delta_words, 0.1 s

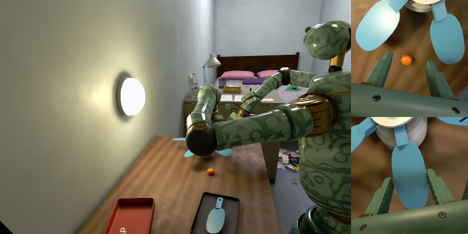R 242 467 972, -54 83 -16, -26 1 97, 55. L 122 418 815, 0 100 0, 100 0 -4, 55. Base. Camera 1317, -2 34 94, 100 5 0

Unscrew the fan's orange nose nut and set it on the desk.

R right 0 L up 18 away 51 B500500500
